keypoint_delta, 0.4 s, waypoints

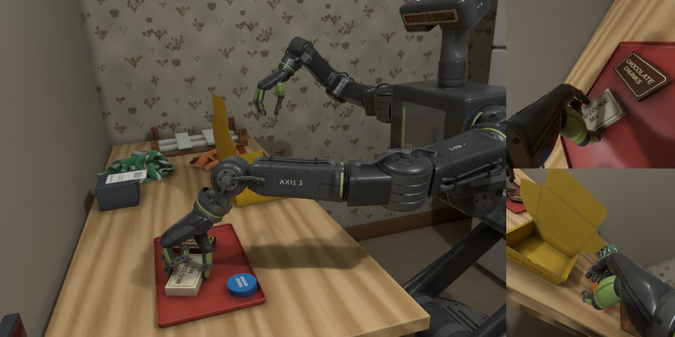R 35 255 1275, -9 100 -3, -96 -9 -25, 26, tips 15 26 124, 21 68 126, 4 67 125, -12 68 122, -27 70 109. L -165 437 655, -2 99 -15, 99 1 -11, 34, tips 15 -12 124, 15 -79 125, 6 -44 66, -10 -40 59, -21 -40 53. Base. Camera 456, -3 33 94, 100 8 0

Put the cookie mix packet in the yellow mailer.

R500500500496499499505500501t500500500i500500499m500500500r500499500l500500500 L501482501484500502513500498t502476496i502523496m500499497r500499498l500499498
